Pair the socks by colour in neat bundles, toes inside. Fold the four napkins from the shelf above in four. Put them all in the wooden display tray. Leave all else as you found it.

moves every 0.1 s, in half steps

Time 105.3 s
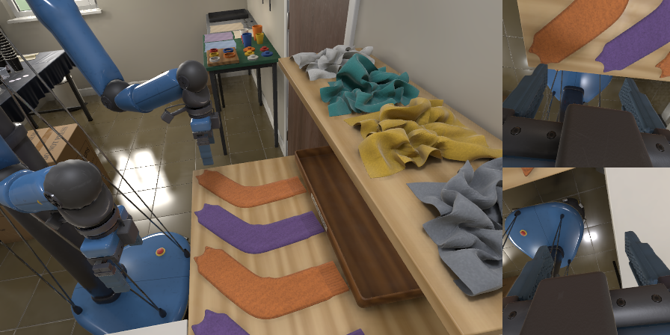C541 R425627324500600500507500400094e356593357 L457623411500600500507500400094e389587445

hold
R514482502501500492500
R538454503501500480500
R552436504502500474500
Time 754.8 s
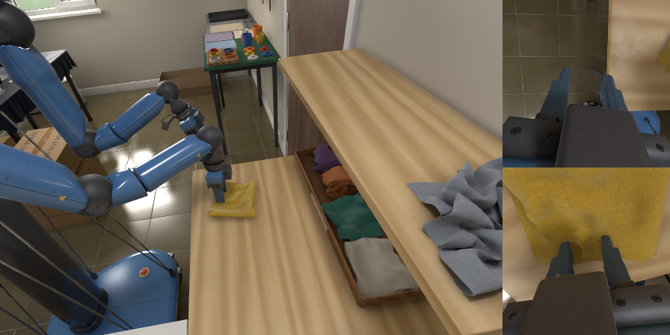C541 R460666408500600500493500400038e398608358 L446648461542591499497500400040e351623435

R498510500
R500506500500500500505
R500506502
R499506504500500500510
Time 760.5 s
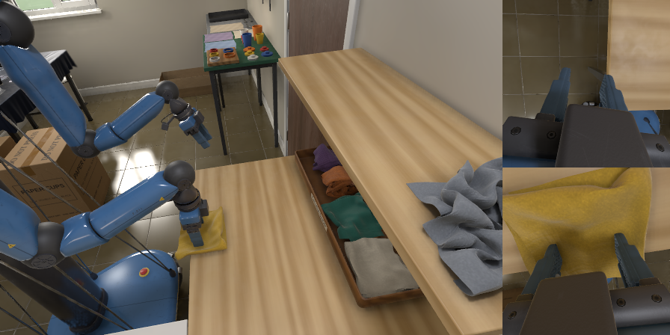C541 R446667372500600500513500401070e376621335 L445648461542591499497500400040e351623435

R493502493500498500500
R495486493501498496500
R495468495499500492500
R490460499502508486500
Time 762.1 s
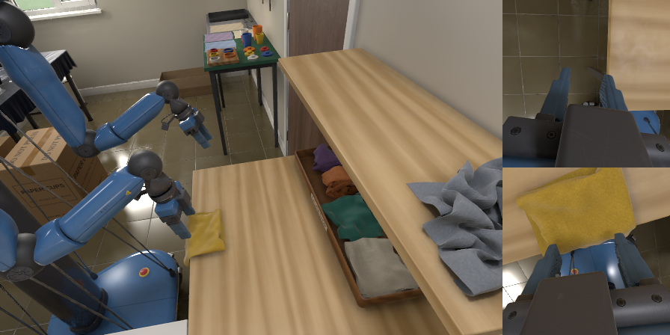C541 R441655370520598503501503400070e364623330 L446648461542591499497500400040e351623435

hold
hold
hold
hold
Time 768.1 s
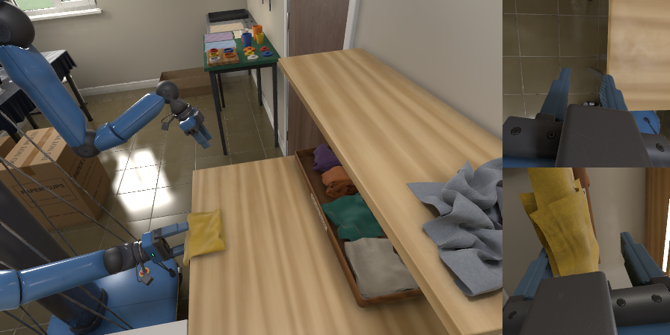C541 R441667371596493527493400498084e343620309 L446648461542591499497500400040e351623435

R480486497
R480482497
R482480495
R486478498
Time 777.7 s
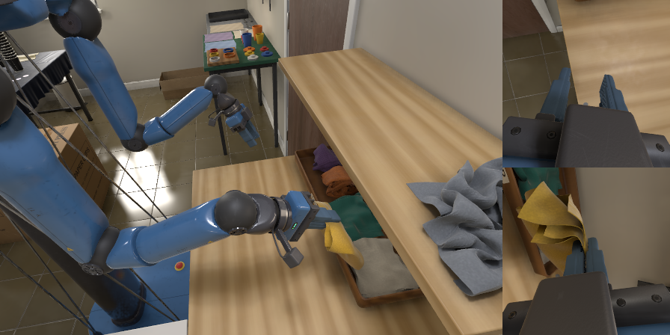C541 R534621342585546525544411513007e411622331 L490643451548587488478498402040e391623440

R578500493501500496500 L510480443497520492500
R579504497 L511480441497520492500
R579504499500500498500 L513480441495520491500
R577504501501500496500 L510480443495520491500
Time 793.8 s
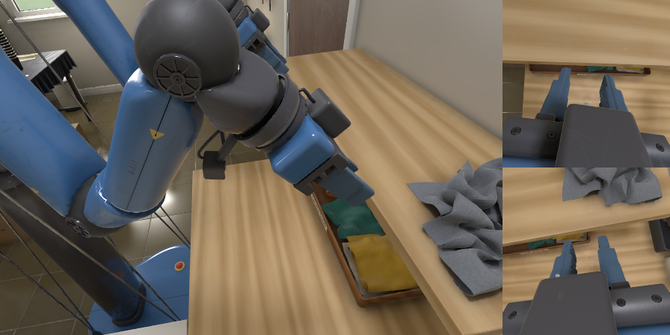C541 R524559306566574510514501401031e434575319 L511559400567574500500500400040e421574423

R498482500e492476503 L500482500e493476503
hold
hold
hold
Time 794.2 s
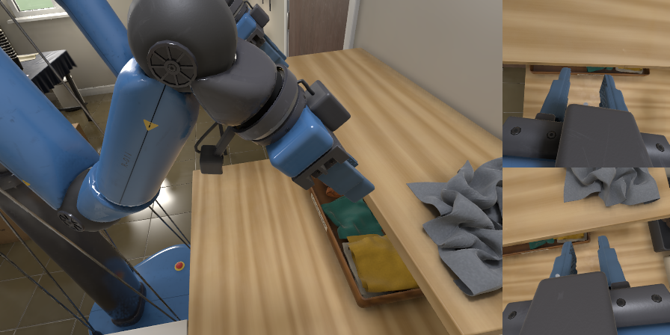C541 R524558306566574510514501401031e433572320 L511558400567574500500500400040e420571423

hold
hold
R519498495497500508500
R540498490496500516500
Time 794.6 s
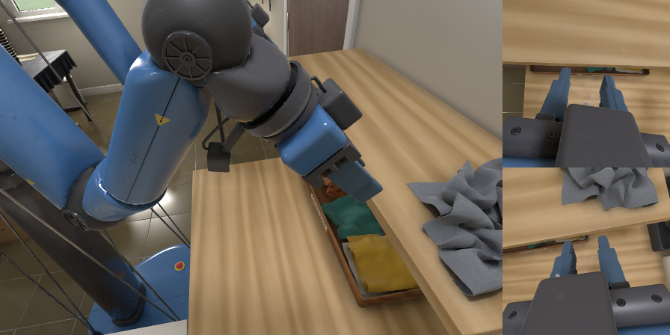C541 R527558305563577509514500401031e436571319 L511558400567574500500500400040e421571423

R548498489497500518500
R548500487497500518500
R546500487497500518500
R540498488498500516500
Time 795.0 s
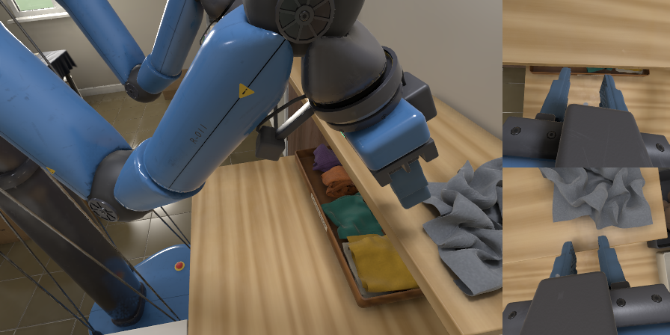C541 R537558302552585507514500401031e449563316 L511558400567574500500500400040e421571423

R521496495499500510500
R504496499
hold
hold
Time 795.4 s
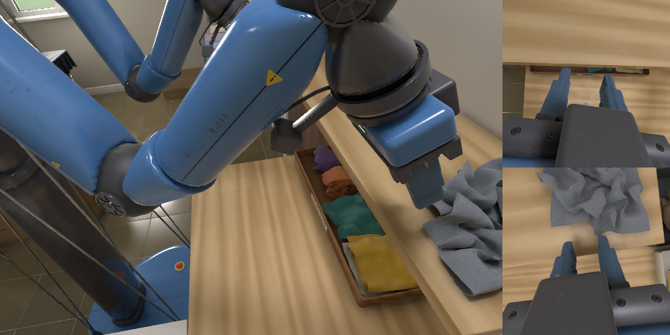C541 R539557302549587507514500401031e453560315 L511558400567574500500500400040e421571423

R510508514497500506492
R520516529496500512485
R525518536498500514500
R525518534498500516478
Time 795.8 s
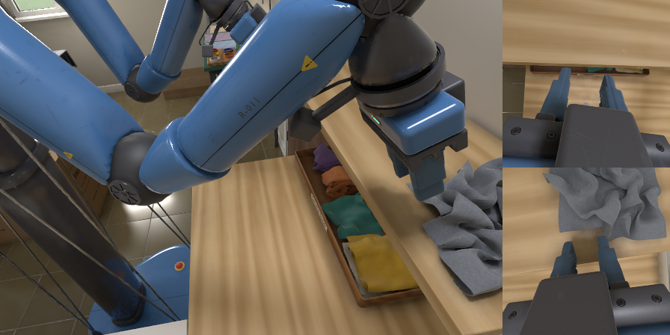C541 R544561308541591505514499401022e457558318 L511558400567574500500500400040e421571423

R521518533498500516500
R520516531498500514500
R521522521497500518500
R522526513497500524500
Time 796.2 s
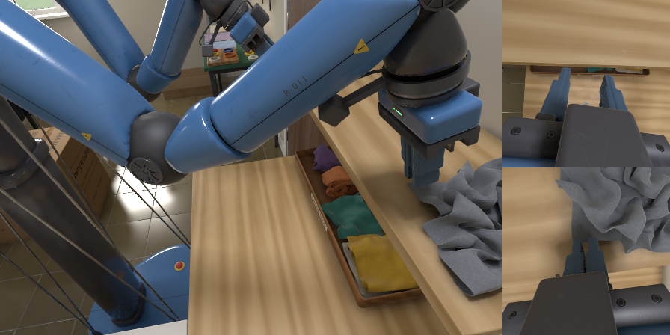C541 R548566314528596503514499401007e464553322 L511558400567574500500500400040e421571423

R521528509496500528500
R519528509496500526500
R511520506497500518500
R504512503499500510500
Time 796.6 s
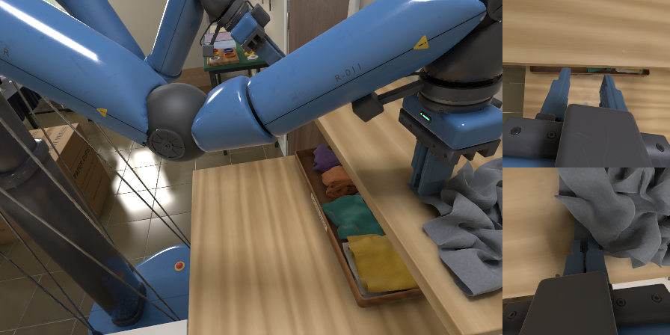C541 R552572315512599501514500401007e471544323 L511558400567575500500500400040e421571423

R498508500499500504500
R496506499
R498504500
hold
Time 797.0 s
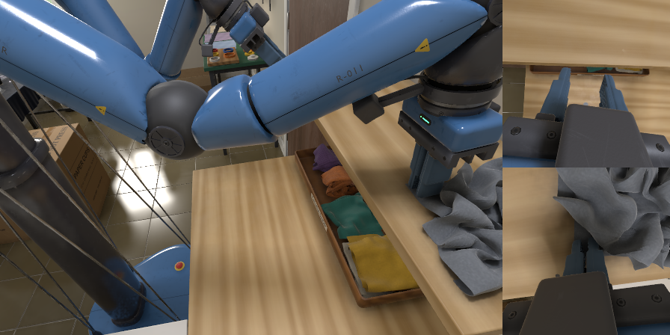C541 R552572315511599501514499401007e472544323 L511558400567574500500500400040e421571423

hold
R499504508
R497504518
R496504528
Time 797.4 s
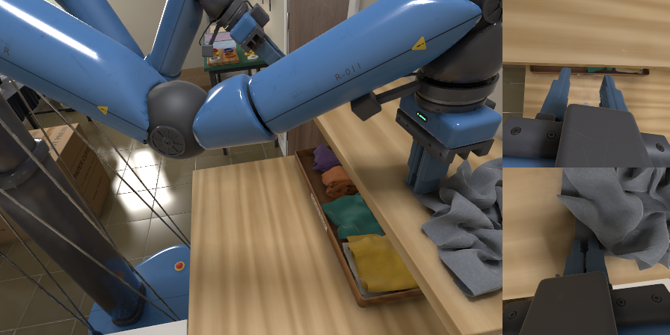C541 R552572317511599501514499401007e472544324 L511558400567574500500500400040e421571423

R495504536
R494504540
R494504540
R495504538
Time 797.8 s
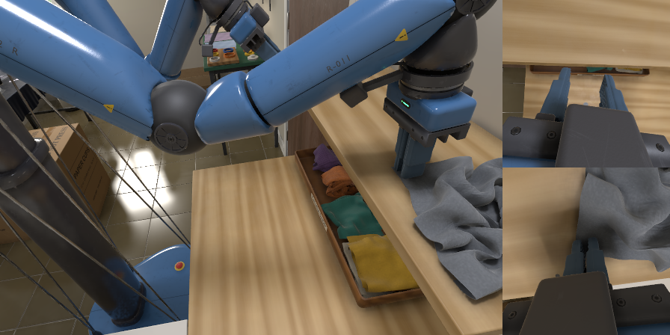C541 R550572325511599501514499401007e471546328 L511558400567574500500500400040e421571423

R495504538
R495504538
R495504538
R495504538
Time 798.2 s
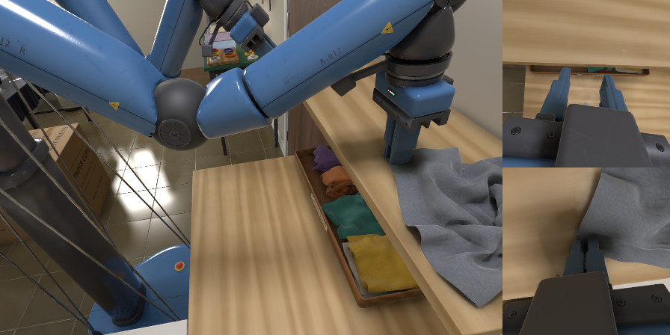C541 R549572333511599501514499401007e470547332 L511558400567574500500500400040e421571423

R496504540
R496504540
R494504540
R494504540
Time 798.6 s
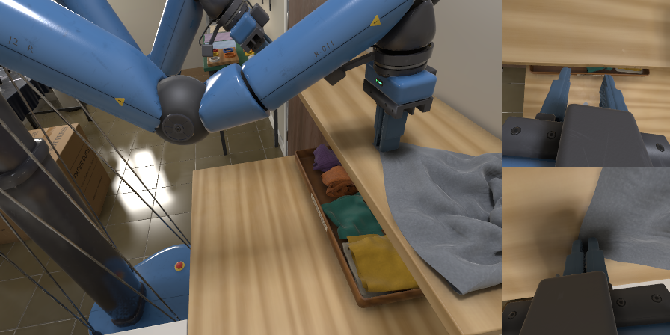C541 R548572342511599501514499401007e470547336 L511558400567574500500500400040e421571423

R495504538
R494504540
R495504538
R497504524
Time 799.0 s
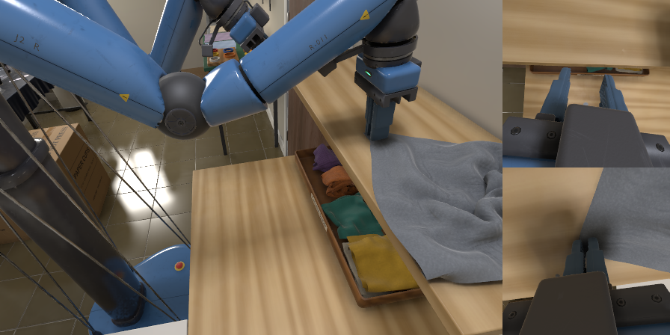C541 R547572349511599501514499401007e469547340 L511558400567574500500500400040e421571423

hold
hold
hold
R500504516 L499500510
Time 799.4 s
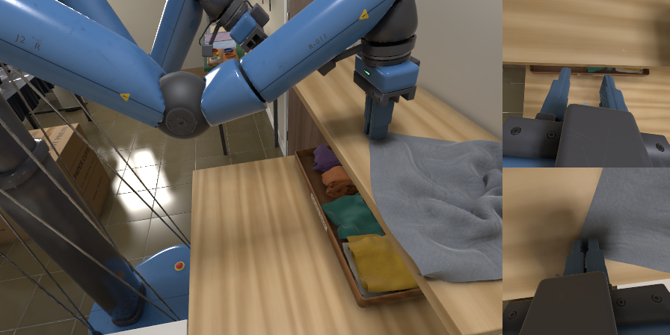C541 R547572350511599501514499401007e469547340 L511558400567574500500500400040e421571423

R497504532 L497500522
R496504542 L498498528
R496504542 L498500530500498502500
R496504540 L498500528
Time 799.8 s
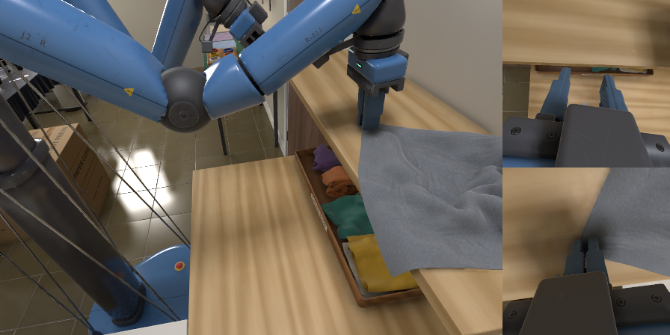C541 R547572357511599501514499401007e469547344 L510557405566575500500500400040e420571425

R495504538 L498500526
R495504538 L499500524502500502500
R495504538502500498500 L499498524
R497504538 L498498526
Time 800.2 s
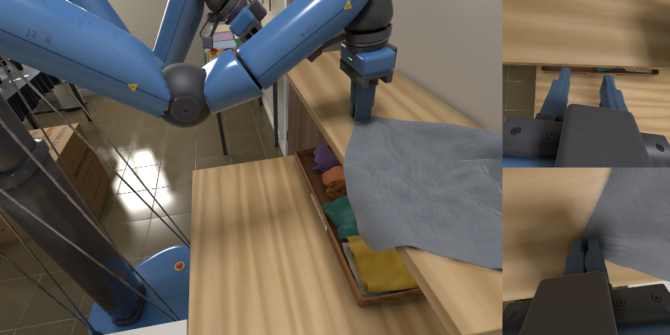C541 R545572366511599501514500401007e468547348 L510557411566576500500500400040e420572427

R496504540 L498500526
R496504540 L498500526500500502500
R496504540 L498500526
R497504538500500498500 L498498526
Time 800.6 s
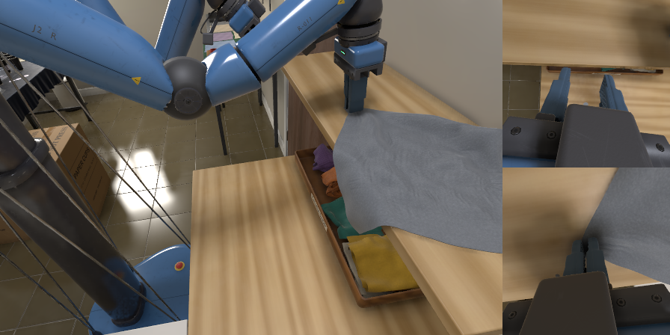C541 R545572375512599501514500401007e468546352 L509557417565576500500500400040e420572430

R495504536 L499498524
R497504522 L498500516
R499504508
hold
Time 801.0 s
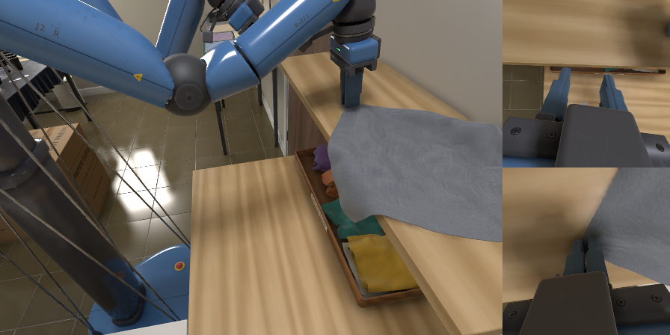C541 R544572378512599501514499401007e467546354 L509557420565576500500500400040e419572431

hold
hold
hold
hold
hold
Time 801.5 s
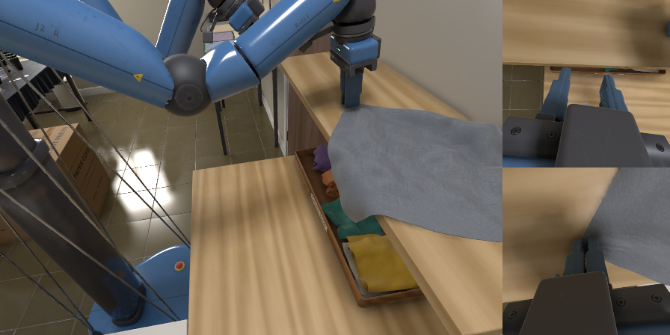C541 R544572378512599501514500401007e467546354 L509557420565576500500500400040e419572431

R494488497502500488500
R489474490503500478509 L502500498
R487474468503500478500
R488478444503500480517 L501498492500500502500
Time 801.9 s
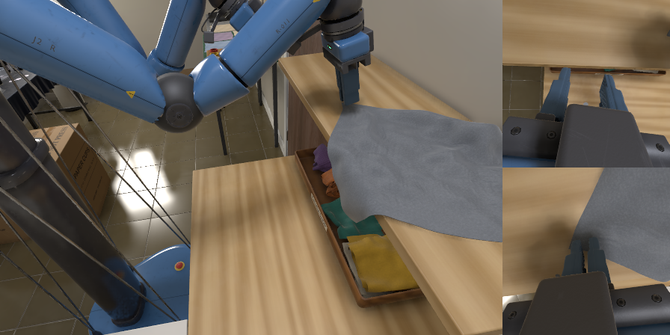C541 R542568374526596503514500401017e462552352 L509557420565576500500500400040e420572431

R489482434503500482500 L514504472501498508500
R491484434502500484508 L531508452500496514500
R493484434502500484500 L541512443500496516500
R493484434502500484508 L541512443500498516500
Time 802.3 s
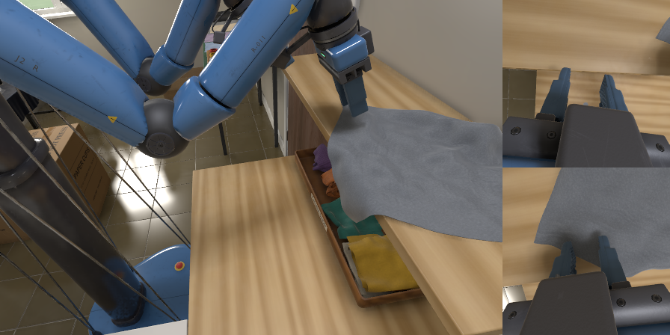C541 R540564359539592505514500401038e456559344 L516559409556583502503500400040e428568426

R491484436502500484500 L538510445498496516500
R489484438502500484500 L536510447498496516500
R485490433502500488500 L534510446500496516500
R484498429501500494500 L536510445500496516500
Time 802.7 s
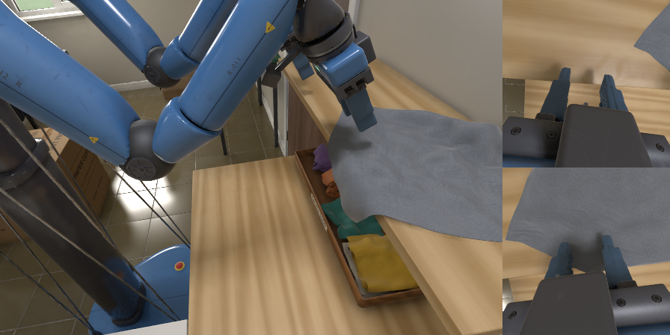C541 R537561344548588507514500401040e451564336 L525562397545589503506500400040e438560419

R484502427501500496500 L539510443498498516500
R486502427501500496500 L538510445498498516500
R486502427501500496500 L538510445498496516500
R484502427499502496500 L538508445498496516500
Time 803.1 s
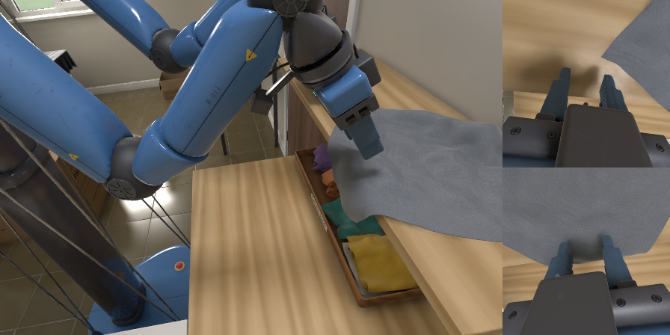C541 R534562327551586507514500401040e447566329 L533565385533594503509500400040e448549412

R482502429499502496500 L536508445498496516500
R485500435501500496500 L534508448498498514500
R490500458 L521504469499498508500
L505500491
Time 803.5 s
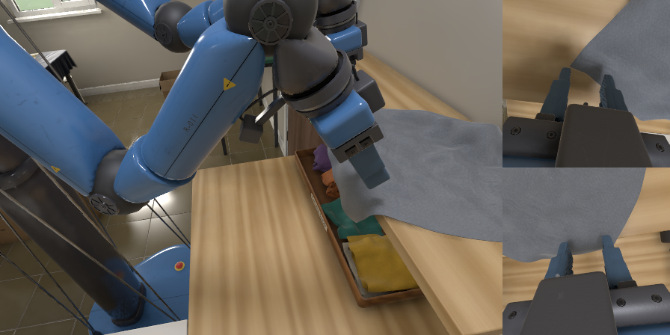C541 R531562316552585507514500401040e444568323 L539566375524597503511501401040e456535406

L500500502
hold
hold
hold
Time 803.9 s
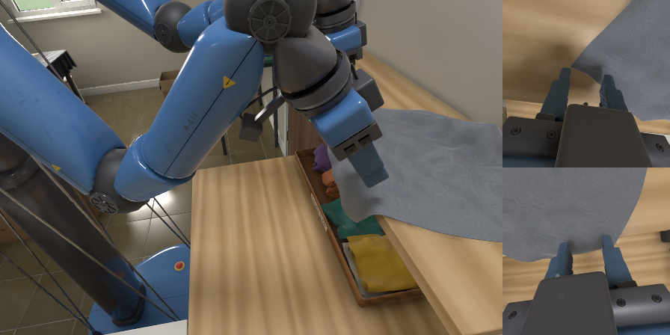C541 R531562317552585507514500401040e444568323 L539566376525597503511500401040e456535406

R506504503500504502504 L501502494501512504500
R509508507499510504508 L501506490501524508500
R511510510499512506500 L504508488501526510500
R510510512499510506507 L503508490503526510500
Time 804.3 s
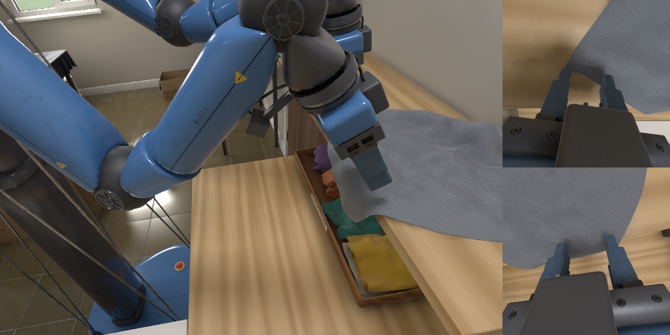C541 R533564318550587503507500400052e445567325 L540568374519598500495501400040e458532406

R510508514499510504500 L503506490501526510500
R510508512499510504504 L501506490501526508500
R509508509501510506500 L501506490501526508500
R509508509501512506504 L501506490501526510500
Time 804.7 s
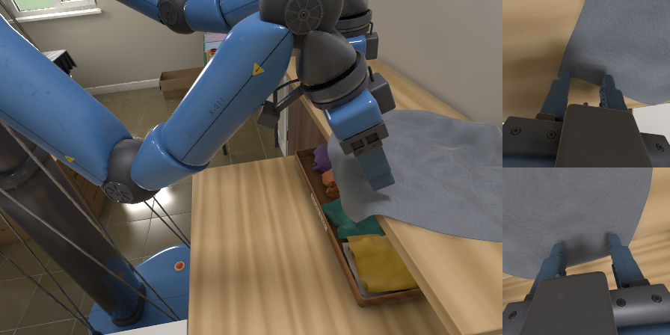C541 R536566320546589500499500400060e447566327 L540569372511599498474501403040e461526405

R508510511499512504500 L503506490503526510500
R510510512499510504500 L503508490503524508500
R509514507 L501510494499514504500
R508518503500502502500 L498512498
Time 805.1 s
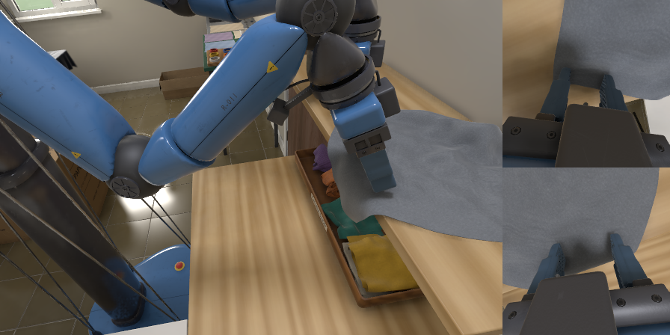C541 R538569322544590497493500400060e449565328 L541571370506600498461500408040e464518404

R504514501 L498510500500500500500
R500506500 L498504500
R498504500 L500502500
L500504500
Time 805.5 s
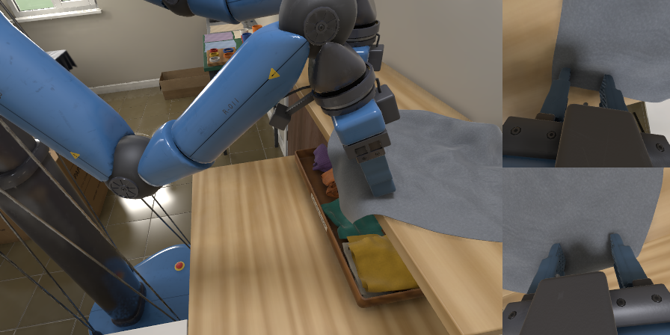C541 R538571322544590496493499400060e448565329 L541573370506600498461500408040e464518404

R500502500
hold
hold
hold
